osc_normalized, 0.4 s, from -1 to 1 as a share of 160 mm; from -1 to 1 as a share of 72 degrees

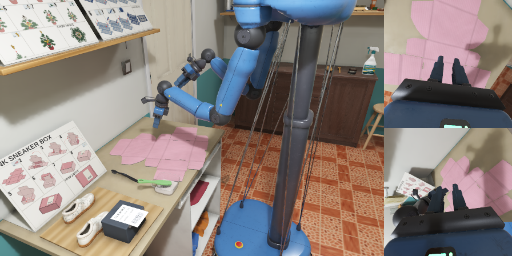R 515 -25 349, 66 33 -67, -19 -79 -58, 24. L 574 141 176, 33 -2 -94, 31 -94 13, 24. Base. Camera -153 1226 807, 38 -80 -46, -91 -41 -3

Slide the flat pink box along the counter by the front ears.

[-0.203, -0.282, -0.667, 0.025, 0.265, -0.217, 0.72, -0.639, 0.260, -0.253, -0.114, 0.077, 0.437, 0.79, 0.000, 0.000, 0.000]
